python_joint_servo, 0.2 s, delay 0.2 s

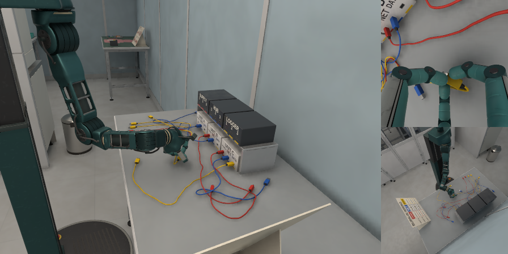R joints 59 10 95 74 -81 107, 449 -238 37, 57 20 -80, -75 -25 -61, 9, tips 0 -4 131, 15 9 138, -15 9 136. Torso joints 663. Base. Camera -25 -1034 596, 48 77 -42, 85 -52 3
arm.servo_j([1.024, 0.166, 1.654, 1.299, -1.422, 1.874])
arm.gripper.move(0.009)
arm.move_thumb(0.000, -0.004, 0.131)
arm.move_index(0.015, 0.009, 0.138)
arm.move_middle(-0.015, 0.009, 0.136)
torso.move(0.663)
base.move(0.000, 0.000, 0.000)

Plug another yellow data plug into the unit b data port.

arm.servo_j([1.055, 0.167, 1.557, 1.305, -1.391, 1.777])
arm.gripper.move(0.000)
arm.move_thumb(0.000, 0.000, 0.130)
arm.move_index(-0.001, 0.000, 0.124)
arm.move_middle(0.000, 0.001, 0.125)
base.move(0.000, 0.000, 0.001)
